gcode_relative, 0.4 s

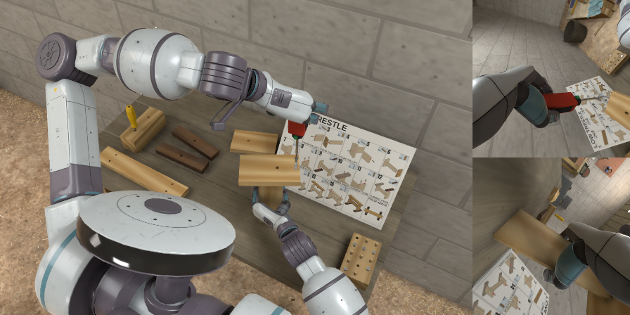R 635 44 127, 95 31 -1, -31 95 -2, 24, tips 22 28 150, 30 80 151, 7 66 151. L 589 -40 550, 71 7 -70, -10 99 0, 35, tips 23 -30 153, 29 -85 154, 5 -85 154. Base. Camera -73 -300 1222, 53 36 -77, 51 -86 -4

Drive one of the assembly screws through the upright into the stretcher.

T1 G91 G1 X0.0 Y0.0 Z0.0 A0.0 B0.0 C0.0 S9.7
T2 G91 G1 X6.3 Y43.7 Z-16.8 A0.2 B-0.1 C2.5 S20.3
